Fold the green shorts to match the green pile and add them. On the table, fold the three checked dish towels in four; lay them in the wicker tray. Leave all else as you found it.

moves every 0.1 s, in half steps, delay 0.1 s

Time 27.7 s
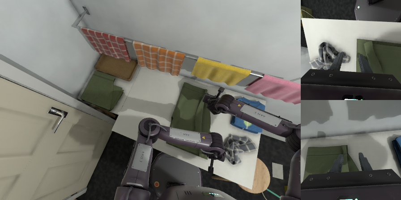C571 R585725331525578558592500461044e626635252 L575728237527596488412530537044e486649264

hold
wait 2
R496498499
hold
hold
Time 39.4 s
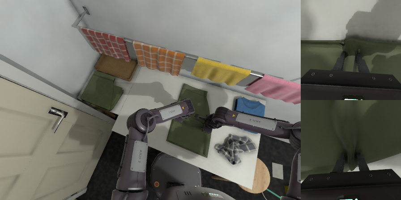C571 R573747281500600500539500592034e624631254 L532747298500600500539500592033e480631271

R500506497498500499490 L497506497500500500490
R501506496498500499490 L495506496500500500490
R500506497500500500490 L495506496500500500490
R500508494500500500491 L495506496500500500492
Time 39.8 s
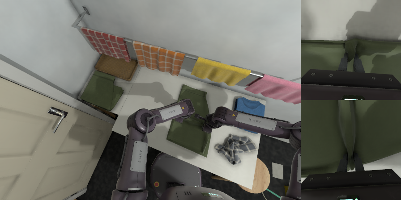C571 R572747281500600500539500592018e624631254 L532747298500600500539500592016e480631271

hold
R501508496498500499494 L497506497499500502494
R500508494498500499494 L497506497499500502494
L495506496500500500495
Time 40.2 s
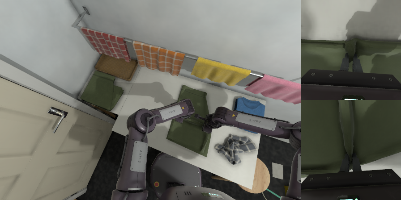C571 R572747281500600500539500592008e624631254 L532747298500600500539500592010e480631271

L495506496500500500495
L495506496499500502495
R501508496
hold
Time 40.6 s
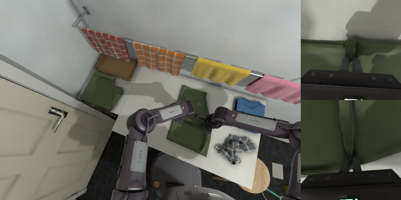C571 R572747281500600500539499592008e624631254 L532747298500600500539500592010e480631271

hold
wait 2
R501498496500500500500 L497494497500500500500
R500486497 L496482499
R500470497503500500500 L496470499503500500500
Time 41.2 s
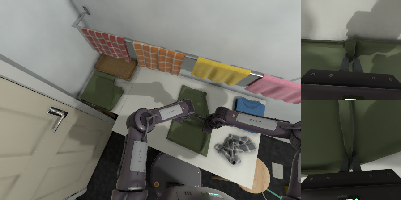C571 R573746281500600500539500592008e624631254 L532746298500600500539500592010e480631271

R500458497506500500500 L497460497506500500500
R500456497506502500500 L497454497506500500500
R497458497504500498500 L497456497503500500500e495468503
R497458500504500498500 L498458499503500500500
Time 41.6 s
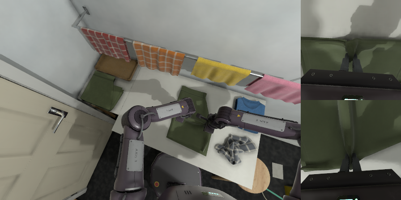C571 R573738281500600504539496592008e628627252 L532738298500600504539496592010e476625272

R499458502504500498500 L500458500504500498500
R500458500504500498500e507474498 L498458499506500500500
R498458499504500501500e510474495 L498458499
R500458497503500500500e508476497 L497456500503500500500
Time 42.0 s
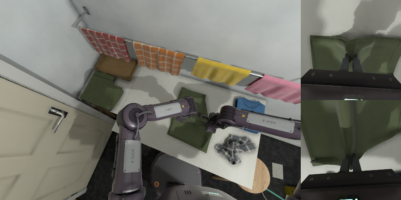C571 R573728282501600507539493592008e630621251 L532729299501600507539493592010e473618272

R498458499504500498500 L498458499504500498500
R497466500 L498468499
R498478499503500500500 L497478497503500500500
R498488499 L497488497
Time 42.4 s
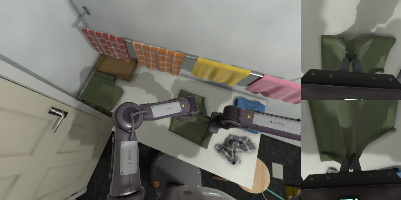C571 R573721282501600510539491592008e632617250 L532721299501600509539491592010e471613272

hold
hold
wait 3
R497500497
hold
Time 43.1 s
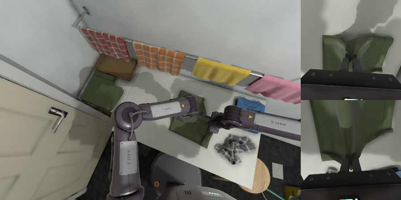C571 R573720282501599510539490592008e633616249 L532720299501599510539490592010e470612272

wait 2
L497498497
R498490496501500498500 L497490497503500500500
R498478496504500498500 L497478497506500500500
R497464497507500498500 L497464497507500498500
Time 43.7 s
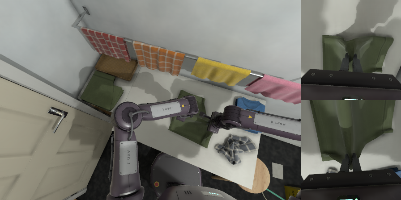C571 R572719282501599511539490591008e632616249 L532719299501599511539490592010e470612272

R498452496508500499500 L497452497510502498500
R500446497510500498500 L497446497511502499500
R500444497510502498500 L500444497511500499500
R497444497510502498500 L500444497510500498500e488466492
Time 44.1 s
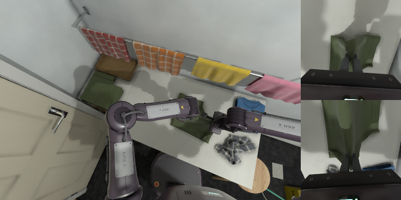C571 R573710282502599517539484591008e635612247 L531710299502598518540483590009e466606271

R497446497510500498500e500470494 L497446497510500498500e487466491
R497446497508500497500 L497446497513500498500e487470491
R500444497508500497500 L497446497513502498500e487474491
R497444497510500498500e498458490 L497446497510502498500e488472489
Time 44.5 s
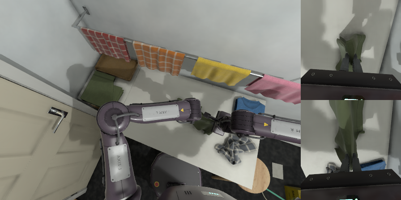C571 R572698281504597524539477589008e636605245 L531698299504596526539474588009e463599269

R498446496510502498500e494446489 L498444496510500498500e488470489
R498446496510502498500e493444486 L498444496513500498500e489472488
R500446497510500498500e495454485 L497446497513500498500e489474488
R497444497510500498500e496460483 L500444497513500498500e488474487
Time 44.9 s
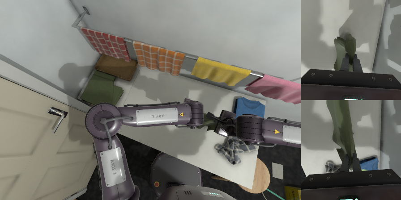C571 R572686281505595531540470587008e635595242 L531686298506594534539466585009e460592266

R497444497510500498500e493454481 L500444497511502499500e491474486
R498452496508500497500e492460482 L498452496510502498500e492478488
R500464497507502498500e496476489 L498464496507500498500
R498478499e500490494 L498478499
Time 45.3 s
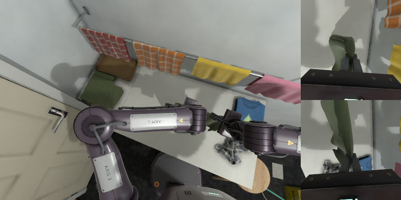C571 R572675281506592538539463584008e634585238 L531675298508591542539459582009e457586263

L498490499503500500500
hold
L498498499
hold
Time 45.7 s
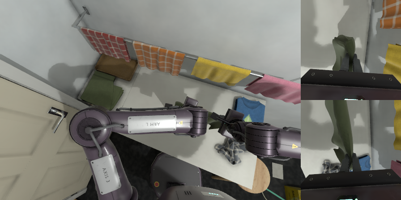C571 R572672281507592539540462583008e634584237 L531672298509590544539457581009e457585262

hold
hold
hold
hold
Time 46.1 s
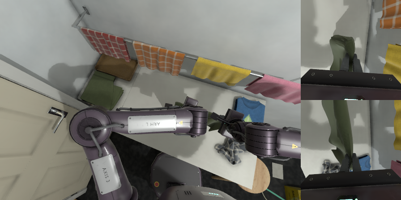C571 R572672281507592539540462583008e634584237 L531672298508590544539457581009e457585262

hold
hold
hold
hold
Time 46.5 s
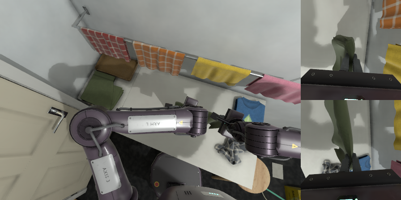C571 R572672281507592539540462583008e634584237 L531672298508590544539457581009e457585262

hold
hold
hold
hold
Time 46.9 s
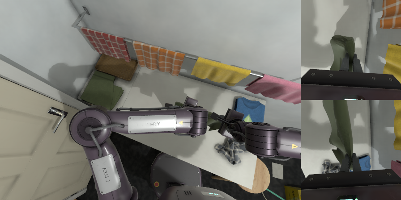C571 R572672281507592539540462583008e634584237 L531672298508590544539457581009e457585262

hold
hold
hold
hold
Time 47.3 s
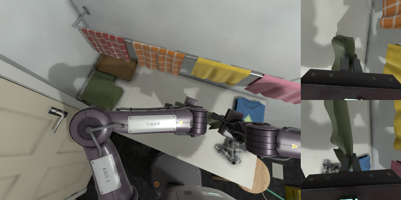C571 R572672281507592539540462583008e634584237 L531672298508590544539457581009e457585262

hold
hold
hold
hold
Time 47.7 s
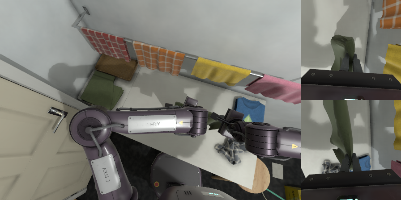C571 R572672281507592539540462583008e634584237 L531672298508590544539457581009e457585262

hold
hold
hold
hold
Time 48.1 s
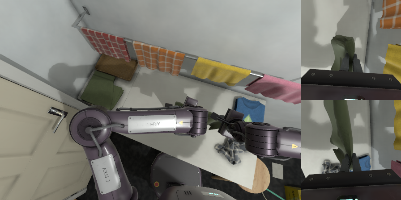C571 R572672281507592539540462583008e634584237 L531672298508590544539457581009e457585262

hold
hold
hold
hold
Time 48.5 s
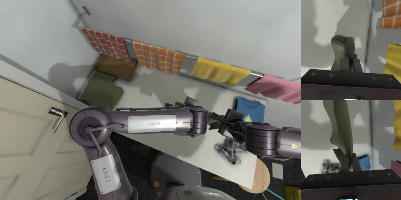C571 R572672281507592539540462583008e634584237 L531672298508590544539457581009e457585262

hold
hold
hold
hold
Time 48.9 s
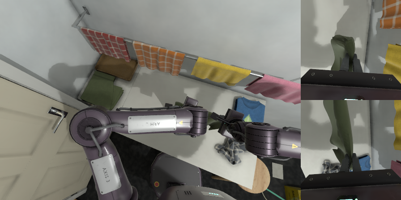C571 R572672281507592539540462583008e634584237 L531672298508590544539457581009e457585262

hold
hold
B501501501
B504509506
